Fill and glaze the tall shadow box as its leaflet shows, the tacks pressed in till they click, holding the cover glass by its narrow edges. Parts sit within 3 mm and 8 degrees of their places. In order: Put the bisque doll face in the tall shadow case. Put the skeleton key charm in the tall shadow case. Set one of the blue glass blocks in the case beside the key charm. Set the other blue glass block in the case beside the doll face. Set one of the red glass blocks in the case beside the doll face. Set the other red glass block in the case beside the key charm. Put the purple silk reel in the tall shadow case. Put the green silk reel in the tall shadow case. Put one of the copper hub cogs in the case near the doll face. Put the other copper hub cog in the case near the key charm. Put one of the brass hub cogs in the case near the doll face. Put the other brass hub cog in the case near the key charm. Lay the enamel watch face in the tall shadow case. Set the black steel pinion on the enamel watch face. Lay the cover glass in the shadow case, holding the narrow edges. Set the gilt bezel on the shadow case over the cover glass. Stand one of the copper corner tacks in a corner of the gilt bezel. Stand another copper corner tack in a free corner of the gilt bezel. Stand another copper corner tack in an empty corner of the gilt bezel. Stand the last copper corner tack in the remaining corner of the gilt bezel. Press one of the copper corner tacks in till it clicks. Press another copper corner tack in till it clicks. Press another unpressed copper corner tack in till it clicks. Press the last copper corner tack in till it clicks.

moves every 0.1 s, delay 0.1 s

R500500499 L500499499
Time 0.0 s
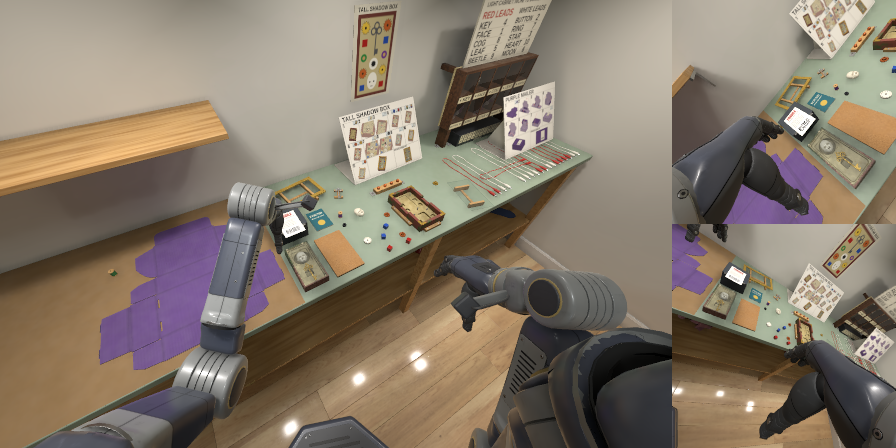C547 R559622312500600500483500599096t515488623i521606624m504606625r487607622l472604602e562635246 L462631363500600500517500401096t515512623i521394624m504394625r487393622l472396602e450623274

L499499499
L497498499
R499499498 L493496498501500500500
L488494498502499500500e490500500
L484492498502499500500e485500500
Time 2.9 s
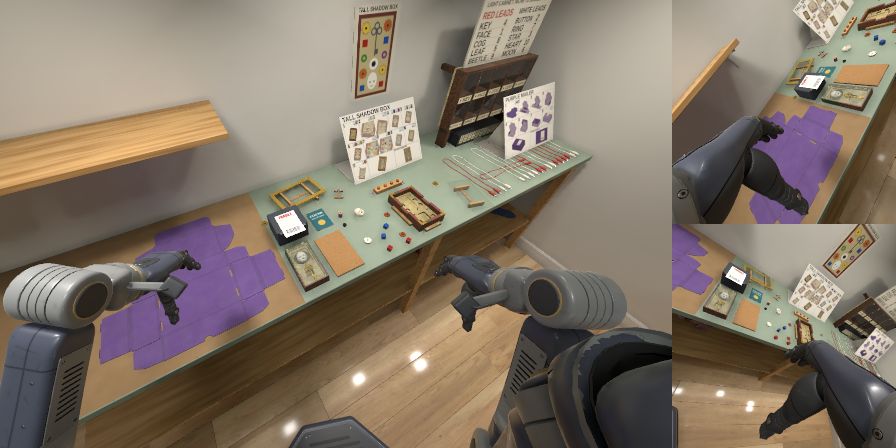C547 R559622312500600500483500599096t515488623i521606624m504606625r487607622l472604602e563635247 L423623313499600501503501400096t515512623i521394624m504394625r487393622l472396602e404623232

L501501494499500499500e499500497
L501500497e499500499
hold
hold
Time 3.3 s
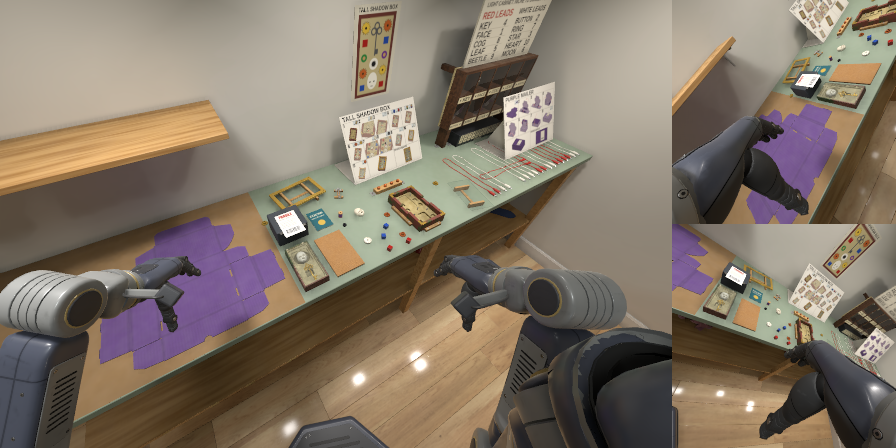C547 R559622312500600500483500599096t515488623i521606624m504606625r487607622l472604602e563635247 L423623312500600500503500400096t515512623i521394624m504394625r487393622l472396602e404623231

hold
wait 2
L501499498
hold
hold
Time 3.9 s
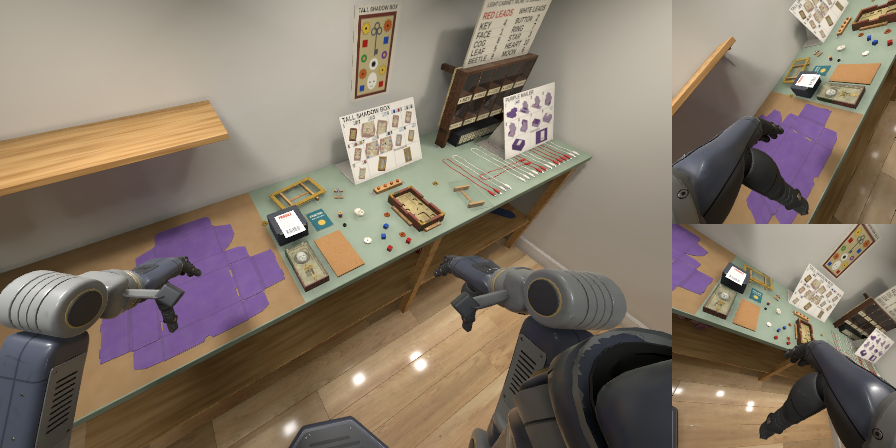C547 R559622312500600500483500599096t515488623i521606624m504606625r487607622l472604602e563635247 L423623312500600500503500400096t515512623i521394624m504394625r487393622l472396602e404623231

hold
B501498501
B504493504
B510486509
B516478513
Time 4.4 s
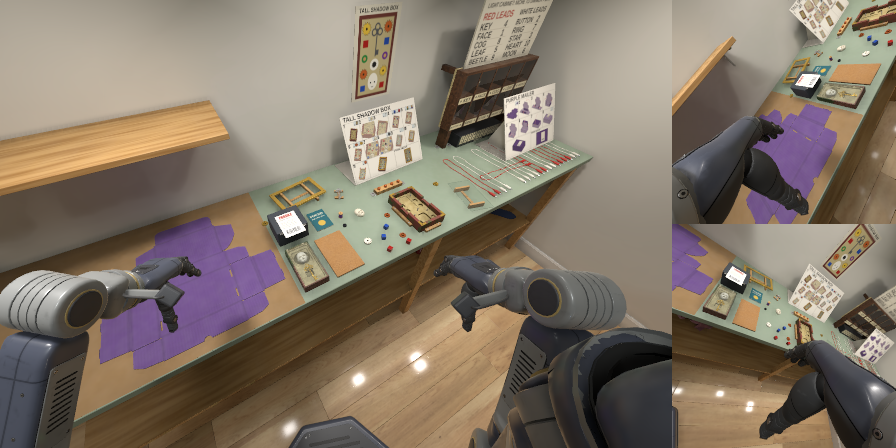C547 R560622313501600500483500599096t515488623i521606624m504606625r487607622l472604602e565635249 L424623312500600500503500400096t515512623i521394624m504394625r487393622l472396602e406623232

B521470517
B525463522
B529458526
B532453528
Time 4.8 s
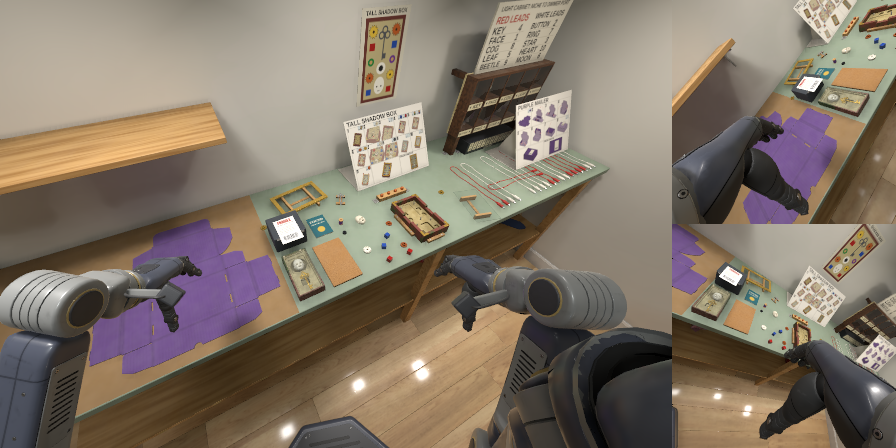C547 R560622313500600500483500599096t515488623i521606624m504606625r487607622l472604602e563635247 L424623312500600500503500400096t515512623i521394624m504394625r487393622l472396602e405623231

B535450530
B537447531
B538446532
B538446533
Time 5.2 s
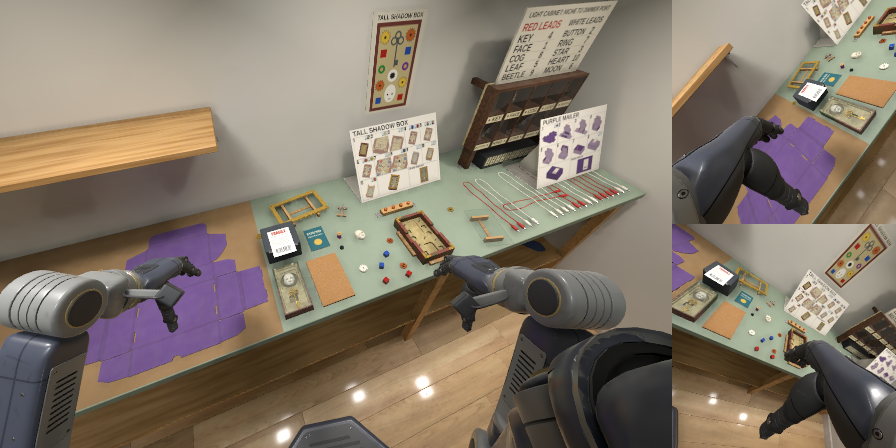C547 R559622313500600500483500599096t515488623i521606624m504606625r487607622l472604602e563635247 L423623312500600500503500400096t515512623i521394624m504394625r487393622l472396602e404623231

B538447533
B536448531
B534451529
B531456527
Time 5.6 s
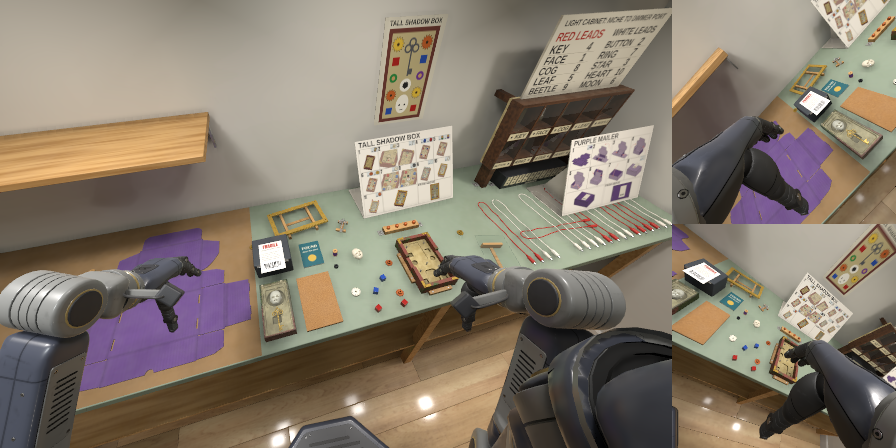C547 R559622312500600500483500598096t515488623i521606624m504606625r487607622l472604602e562635246 L423623311500600500503500400096t515512623i521394624m504394625r487393622l472396602e404623230

B527461524
B522467520
B518474515
B513482511
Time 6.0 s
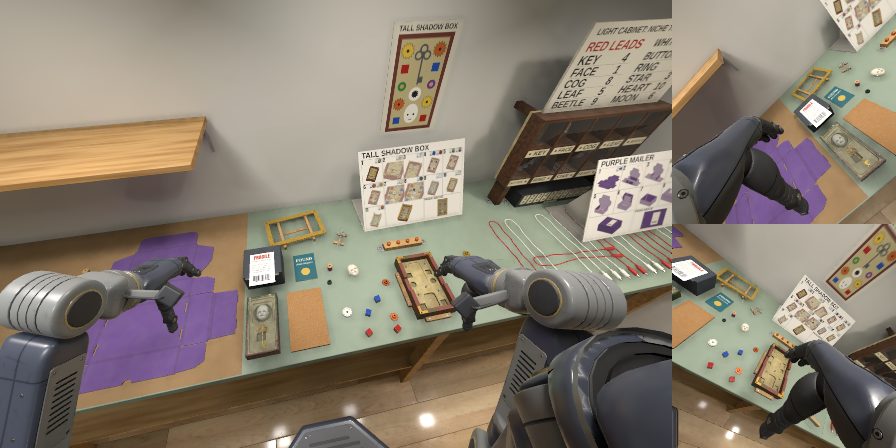C547 R559622312500600500483500599096t515488623i521606624m504606625r487607622l472604602e563635247 L423623311500600500503500400096t515512623i521394624m504394625r487393622l472396602e405623230

B507489507
hold
hold
hold
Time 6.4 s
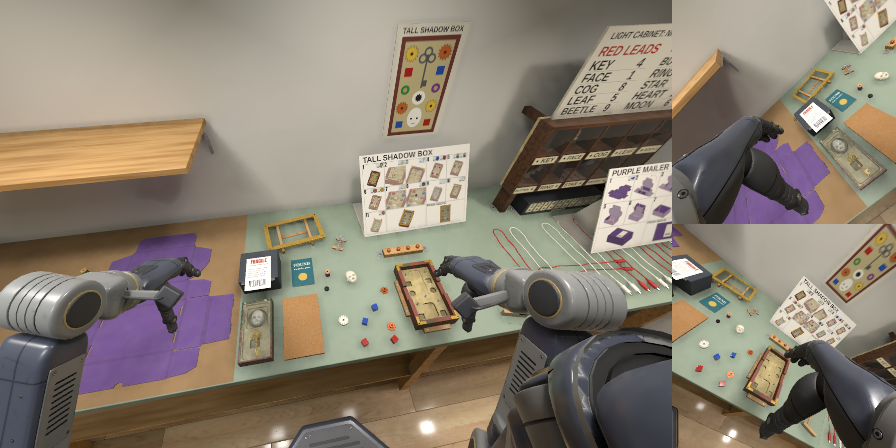C547 R559622312500600500483500598096t515488623i521606624m504606625r487607622l472604602e562635246 L423623311500600500503500400096t515512623i521394624m504394625r487393622l472396602e404623230

hold
hold
hold
hold
